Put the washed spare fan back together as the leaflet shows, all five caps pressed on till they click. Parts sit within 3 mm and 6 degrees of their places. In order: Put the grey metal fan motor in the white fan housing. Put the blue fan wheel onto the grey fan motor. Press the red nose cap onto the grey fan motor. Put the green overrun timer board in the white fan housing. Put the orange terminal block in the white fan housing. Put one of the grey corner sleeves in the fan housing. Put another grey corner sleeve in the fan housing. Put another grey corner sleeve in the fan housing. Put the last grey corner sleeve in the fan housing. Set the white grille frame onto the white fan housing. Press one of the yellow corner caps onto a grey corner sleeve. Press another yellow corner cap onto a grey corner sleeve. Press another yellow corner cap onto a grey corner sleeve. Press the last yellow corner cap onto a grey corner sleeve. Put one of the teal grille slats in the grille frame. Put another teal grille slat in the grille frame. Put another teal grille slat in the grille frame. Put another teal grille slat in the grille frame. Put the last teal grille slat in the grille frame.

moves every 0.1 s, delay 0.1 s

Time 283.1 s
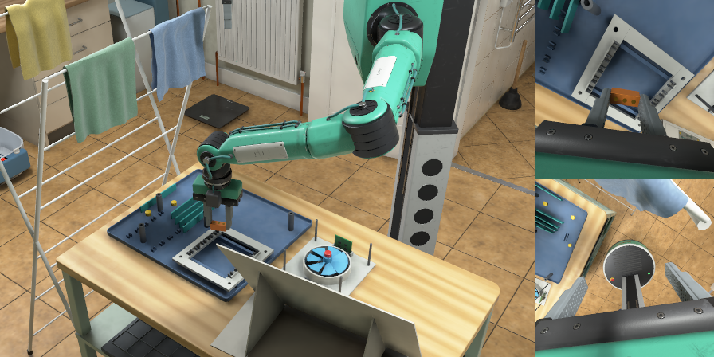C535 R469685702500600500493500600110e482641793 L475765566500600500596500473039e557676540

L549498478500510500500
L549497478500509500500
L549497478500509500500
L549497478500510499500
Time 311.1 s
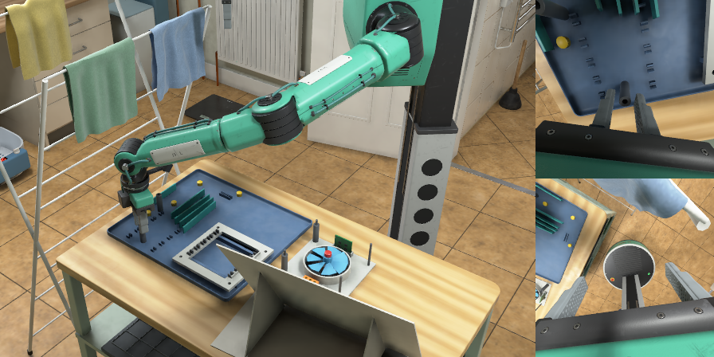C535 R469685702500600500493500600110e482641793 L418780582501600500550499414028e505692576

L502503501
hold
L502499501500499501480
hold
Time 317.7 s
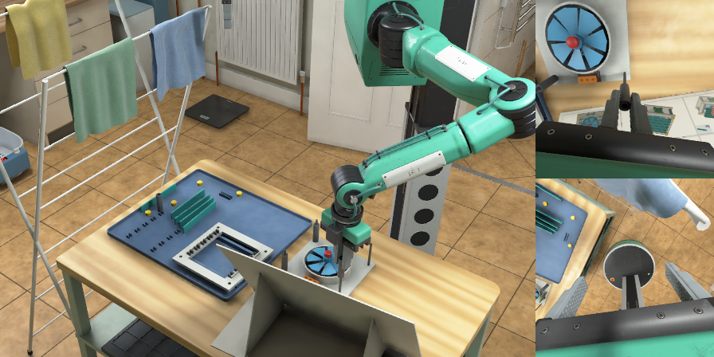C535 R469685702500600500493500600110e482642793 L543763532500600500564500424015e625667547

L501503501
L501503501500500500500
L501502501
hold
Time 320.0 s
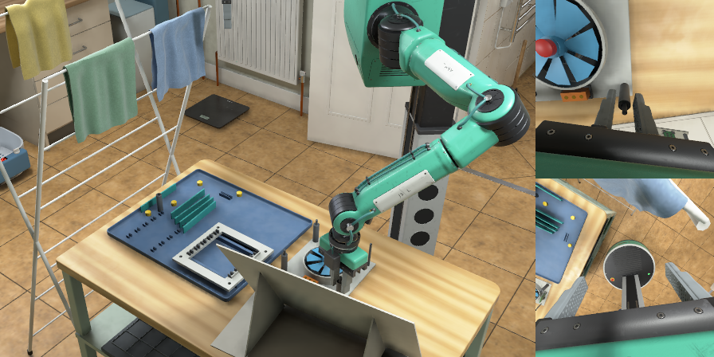C535 R469685702500600500493500600110e482642793 L543781532501600500564499424024e615669543

L501497501
L501491501
L501482501
L501470501
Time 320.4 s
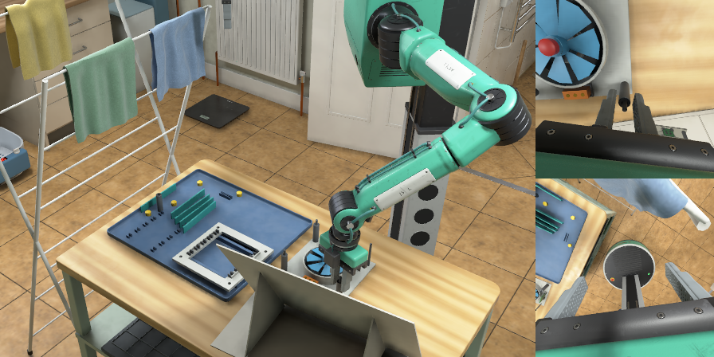C535 R469685702500600500493500600110e482642793 L543777532501600500564499423024e618669544

L498463503500499500500
L485469513500496500500e500503500
L471480522500492500500
L462491527500490500500
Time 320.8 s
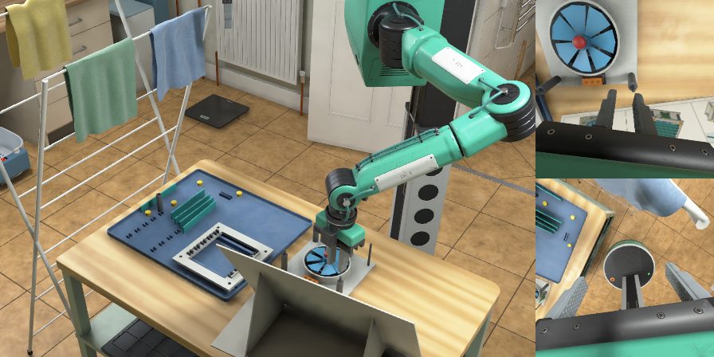C535 R470685702500600500493500600110e482642793 L536764537500600500569500428024e619669544

L460498530500490500504
L460500531500490500500
L461499531500489500500
L461499531500489500500
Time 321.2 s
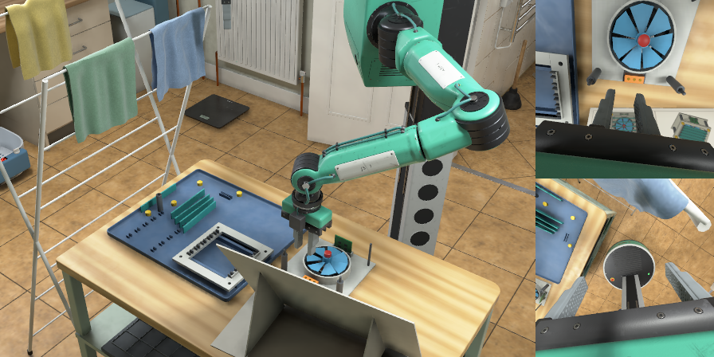C535 R469685702500600500493500600110e482642793 L517764549501600500580499440028e601671539

L460500531500490501500
L460500531500490501500
L460500530500489500500
L460500530500489500500
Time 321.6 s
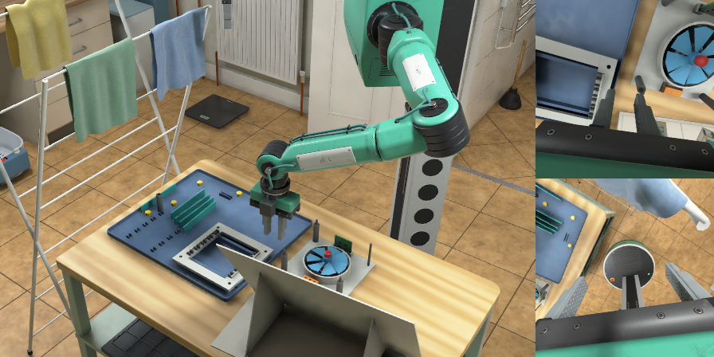C535 R469685702500600500493500600110e482642793 L499765562501600500589499454028e580673537

L460500531500490500500e447504504
L460499531500490501500e448501507
L460499530500489501500
L461500530500489500500
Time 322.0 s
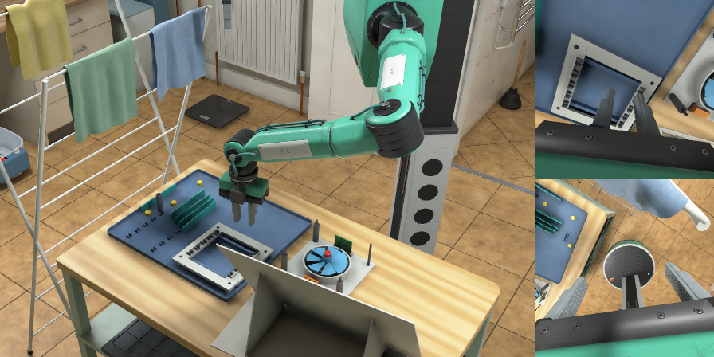C535 R469685702500600500493500600110e482642793 L480765575501600500595499469028e558675540

L460500531500490500500
L459499531500490501500
L460500530500489501500
L461500530500489500500e453503524
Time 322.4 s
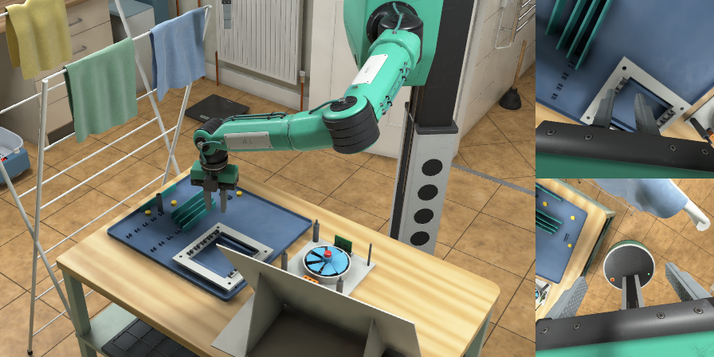C535 R469685702500600500493500600110e482642793 L462766588501600500599499485028e538677547

L461500531500490500500
L460499531500490501500
L460500530500490501500
L460500530499489500500
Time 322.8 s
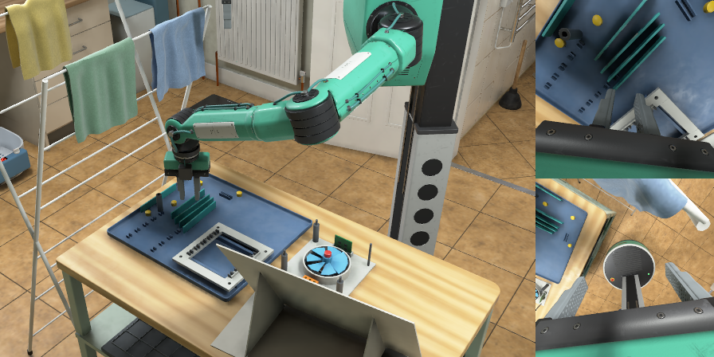C535 R469685702500600500493500600110e482641793 L443767601501600500600499501028e519679559

L460500530499489500500
L463503528500490501500e464507537
L469507524500492501500
L482510515500495501500
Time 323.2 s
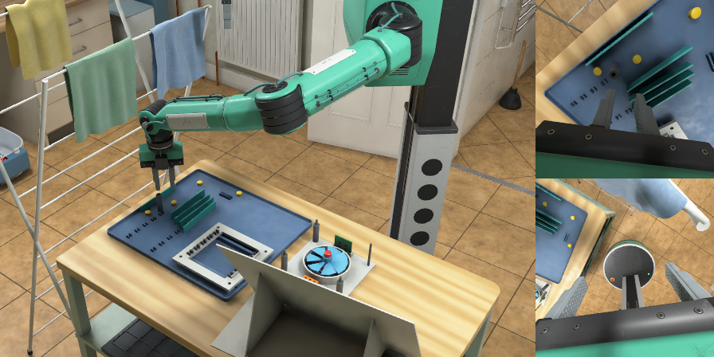C535 R469685702500600500493500600110e482641793 L426769613501600500599499516028e504682574

L494513506
L499508501
hold
hold
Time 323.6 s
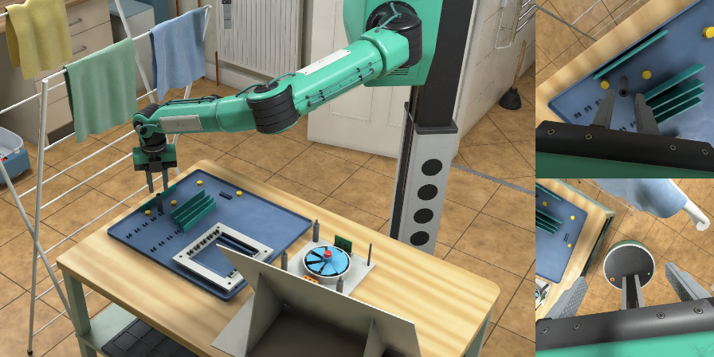C535 R469685702500600500493500600110e482641793 L425773615501600500598499518028e503685577

hold
hold
hold
L502499500
L503498500
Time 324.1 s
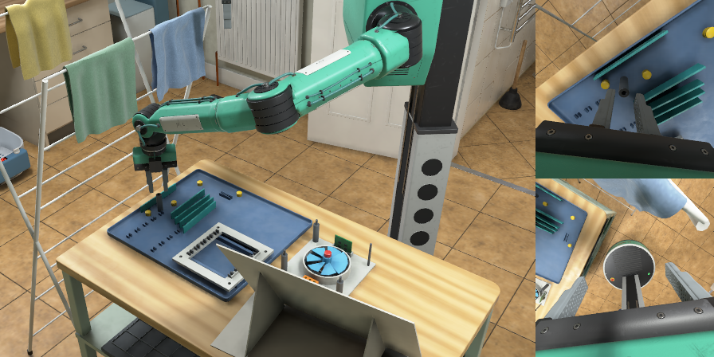C535 R469685702500600500493500600110e482641793 L424773615501600500598499518028e503685576

hold
hold
hold
L499503501
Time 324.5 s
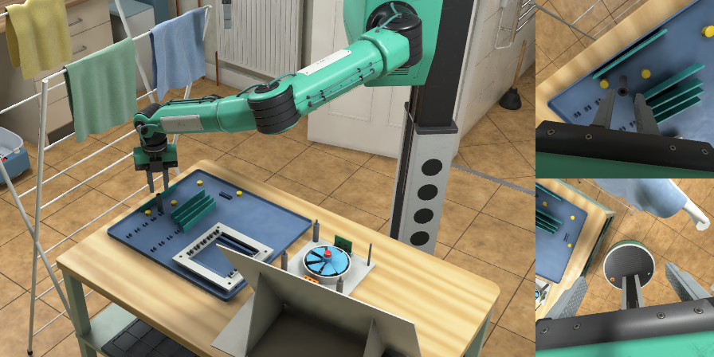C535 R469685702500600500493500600110e482641793 L425772615501600500598499518028e503685576

L498508501
L499512501
L500514501
L501514500
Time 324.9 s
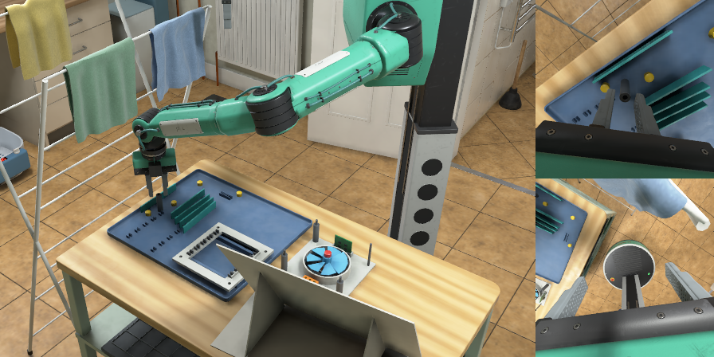C535 R469685702500600500493500600110e482641793 L424778615501600500598499518028e502688578

L502511500
L502505501
hold
hold
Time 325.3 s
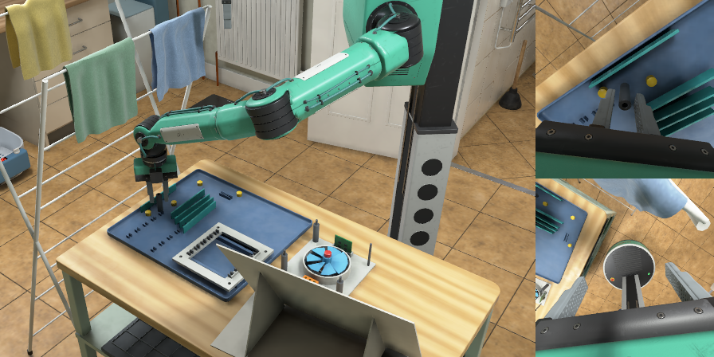C535 R469685702500600500493500600110e482641793 L424781615501600500598499518028e502690579

L501499501500500500480
hold
hold
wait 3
L501490501
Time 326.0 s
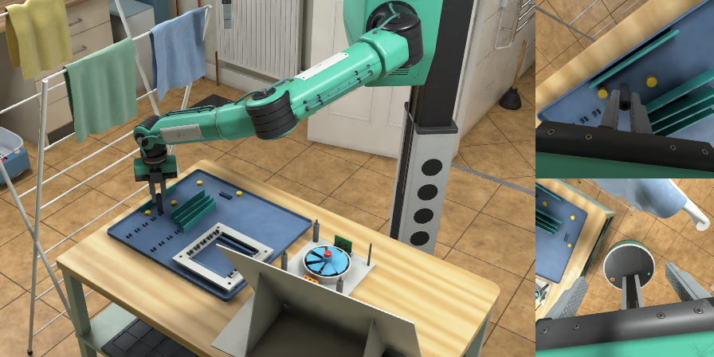C535 R469685702500600500493500600110e482641793 L424781615501600500598499518015e502690579

L501481500e497489500
L501469500
L503460500
L513459496500499500500
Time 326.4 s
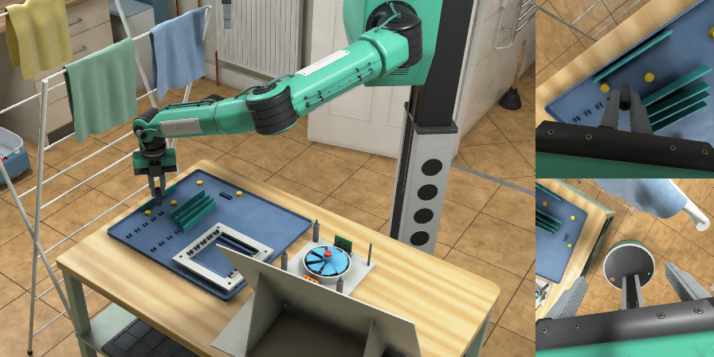C535 R469685702500600500493500600110e482641793 L424771615500600500598500518015e503683576

L525465491
L538479485500499500500e525486471
L548492482500498499500e532490468
L551498481500498499500e536495468
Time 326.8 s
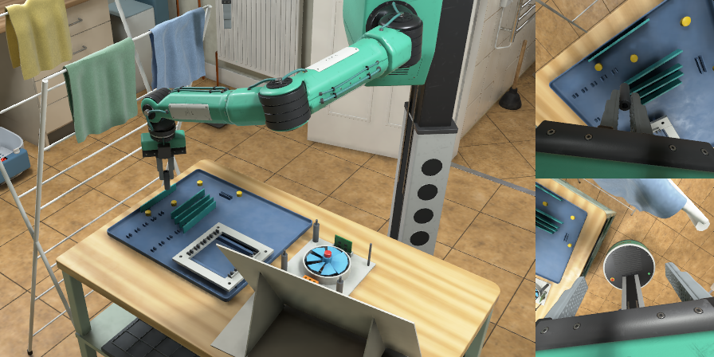C535 R469685702500600500493500600110e482641793 L437759610500600500598500520015e515676562

L551499481e535497472
L551499481500498499500e538496473
L551498481
L551498481500498499500
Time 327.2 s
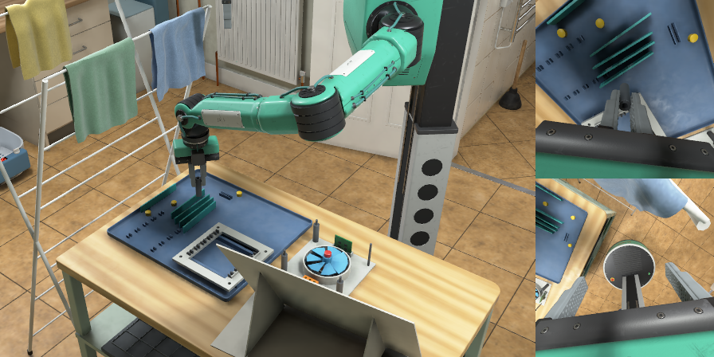C535 R469685702500600500493500600110e482642793 L459759601500600500597500522015e533674549

L551498481500498500500
L551498482500498500500
L551498482
L550498482500498499500
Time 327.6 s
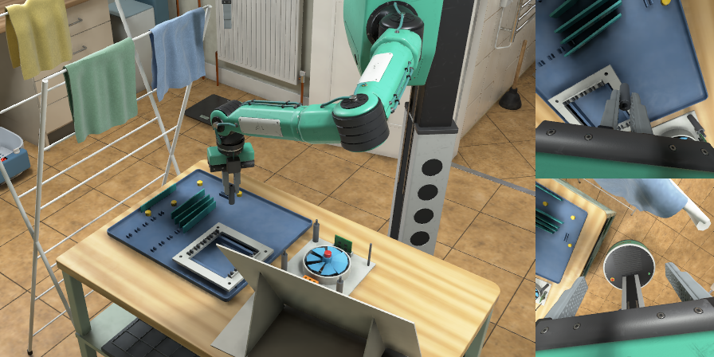C535 R469685702500600500493500600110e482642793 L481758593500600500597500525015e555674540

L550498481
L550498481500498500500
L550498482500498500500
L551498482
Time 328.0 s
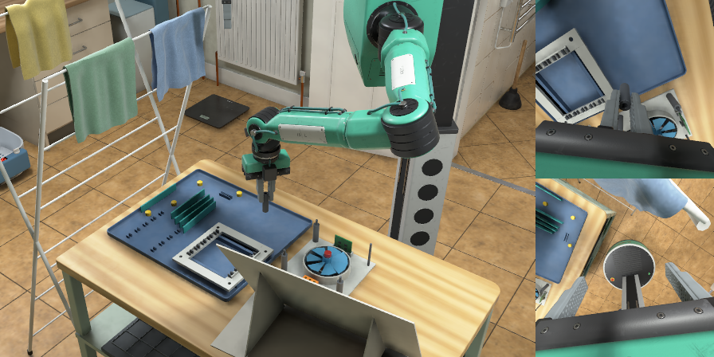C535 R469685702500600500493500600110e482642793 L503758584500600500596500528015e581673537

L551498482500498499500
Re499502499 L550498481e560498508
L550498481499498500500
L549498482
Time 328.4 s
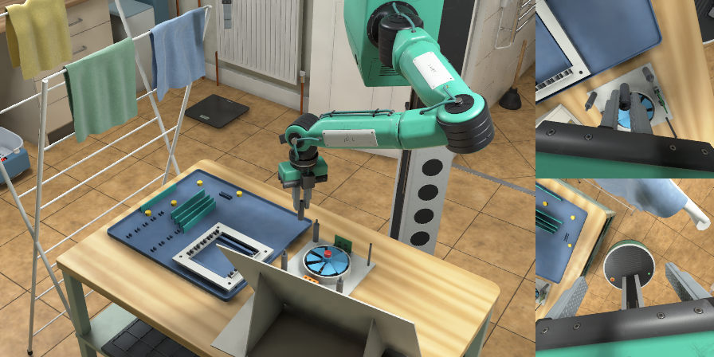C535 R469685702500600500493500600110e482642793 L525757576500600500595500530015e609671541

L550498482500498499500e558492521
L550498482e558493526
L549498482500498500500
L547498482
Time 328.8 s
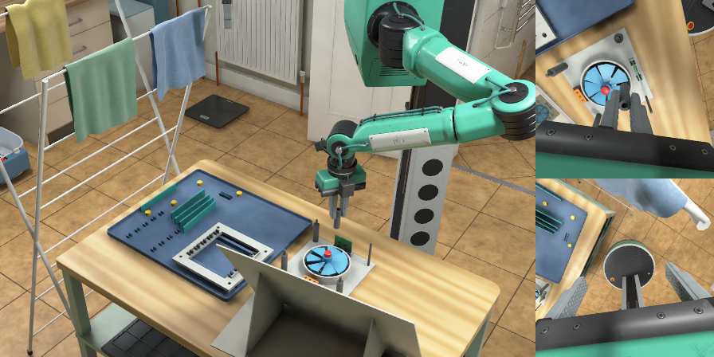C535 R469685702500600500493500600110e482642793 L548757567500600500595499533015e635667553

L543500484499499500500e538487529
L529506490e523494518
L514510495500499500500e505499505
L505507498e498500499
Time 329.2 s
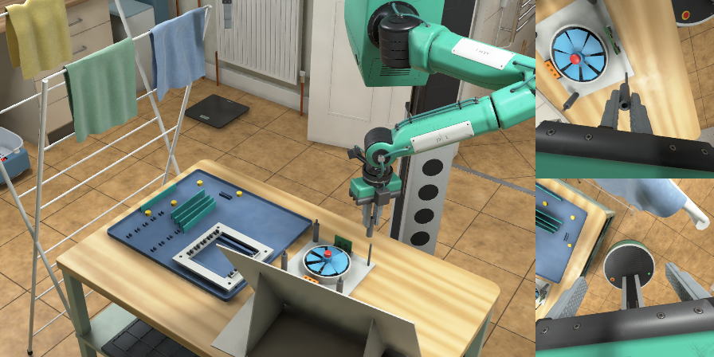C535 R469685702500600500493500600110e482642793 L563759561500600500594500534015e646663561

L501502500e498502499
hold
hold
hold
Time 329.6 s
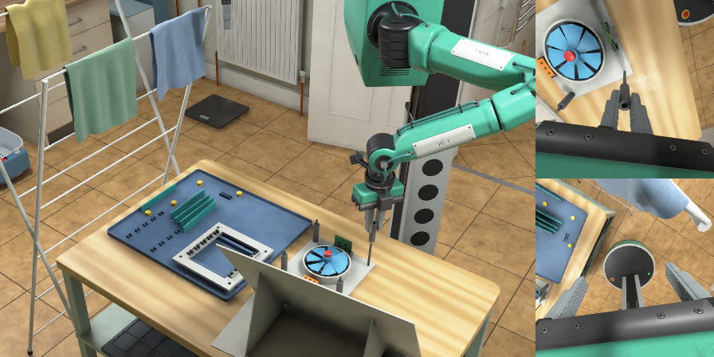C535 R469685702500600500493500600110e482642793 L564760561500600500594500535015e646663561

hold
L500500501
L500501501
L501502501
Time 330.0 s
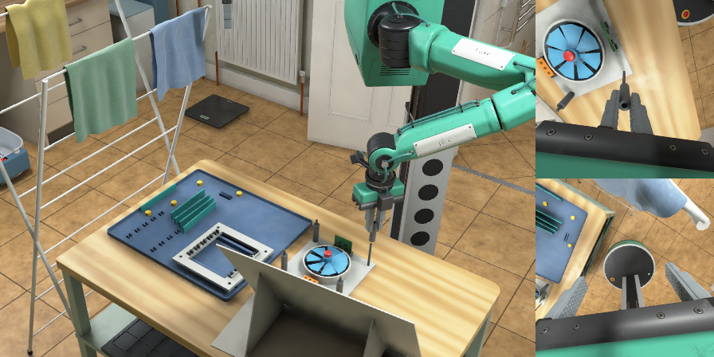C535 R469685702500600500493500600110e482642793 L564760561500600500594500535015e646663561

L501503501
L501504501
L501504502
L501503502
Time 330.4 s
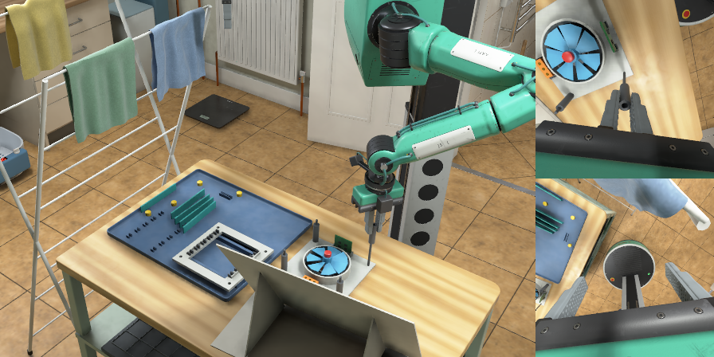C535 R469685702500600500493500600110e482642793 L564762561500600500594500535015e645664560

L501503501
L501503501
L501503501
L501502501
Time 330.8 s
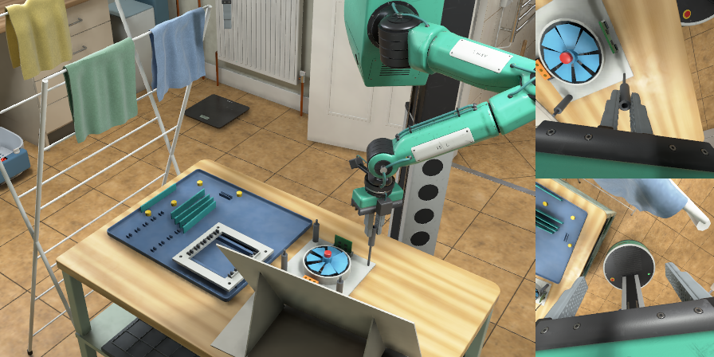C535 R469685702500600500493500600110e482642793 L564764561500600500594500535015e644664560

L501501501
hold
hold
hold
L501506501e496505497
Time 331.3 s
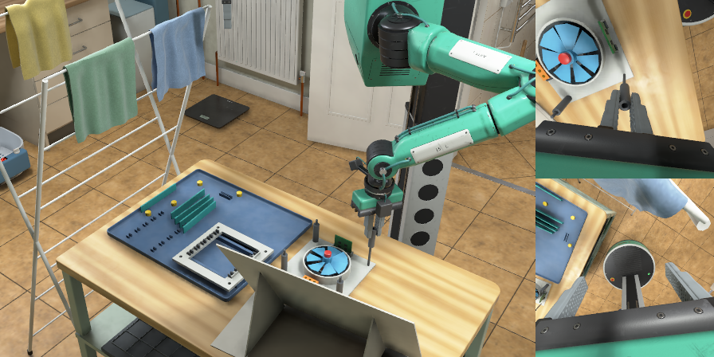C535 R469685702500600500493500600110e482642793 L564765561500600500594500535015e644664559

L501515501e492508494
L501520501e488506491
L500522501e486507490
L500522501e486508490
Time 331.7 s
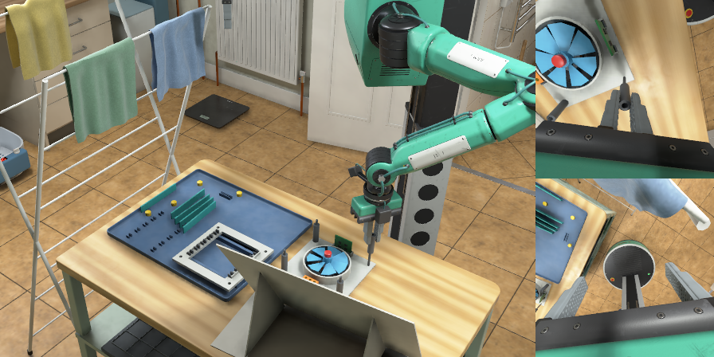C535 R469685702500600500493500600110e482642793 L564772561500600500594500535015e640667556

L501519501e489507492
L501513501e491505494
L501508501e494504496
Le496502498
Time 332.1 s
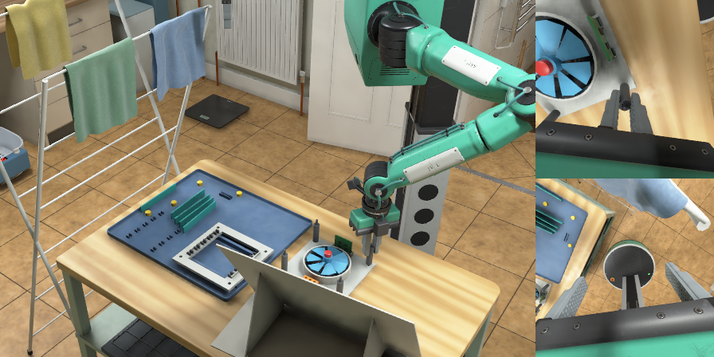C535 R469685702500600500493500600110e482642793 L564780561501600500594500535015e637669554

hold
hold
L501499501
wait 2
L501499501500500500510
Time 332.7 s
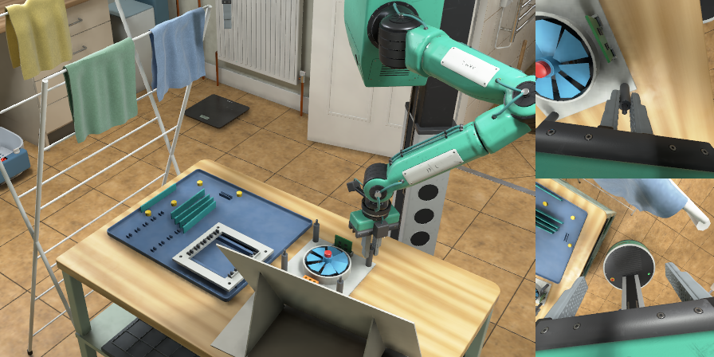C535 R469685702500600500493500600110e482642793 L564781561500600500594500535015e636669554

L501499501500500500509
hold
hold
L501494501
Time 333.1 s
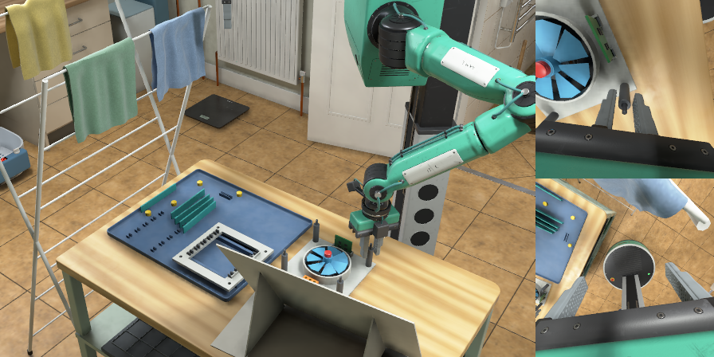C535 R469685702500600500493500600110e482642793 L564781561501600500594499535024e636669554

L501486501e506499505
L501475501e512495509
L500463502e514489511
L489463504499498500500e504493503
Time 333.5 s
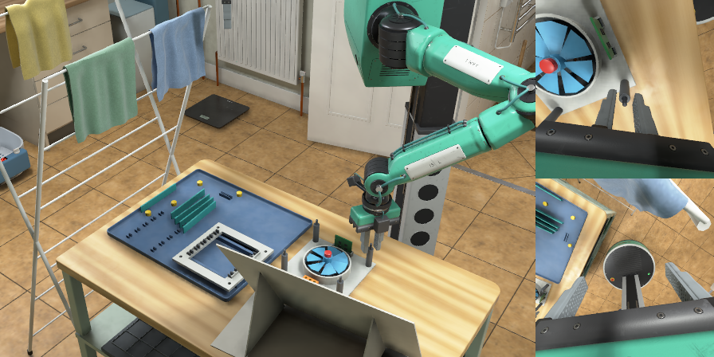C535 R469685702500600500493500600110e482642793 L563773561501600500594500535024e642666557

L471474508499494500500e483506488
L456486511500491500500e462514475
L450494512501489499500e452516470
L448496512500489500512e445513472
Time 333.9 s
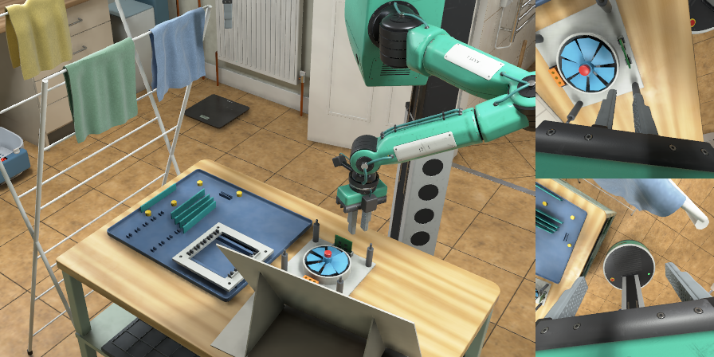C535 R469685702500600500493500600110e482642793 L549763565501600500590500544024e628670549

L449496514500490500500e443510475
L450496515500490500500
L450496514500489501500
L450496513500489501500
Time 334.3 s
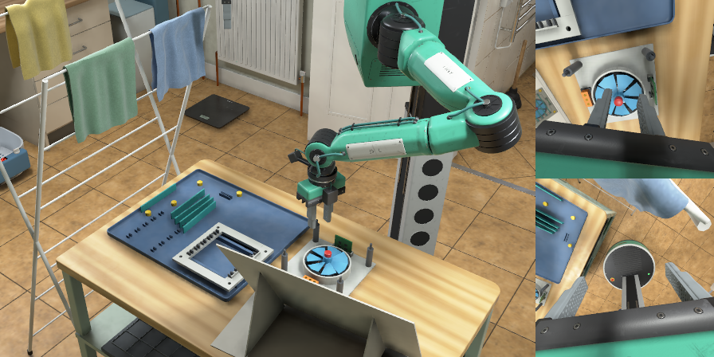C535 R469685702500600500493500600110e482642793 L526762570501600500581499558036e603673539

L450496513500489500500
L449497513500490500500
L449497513500490501500
L451497513500490501500e444497502
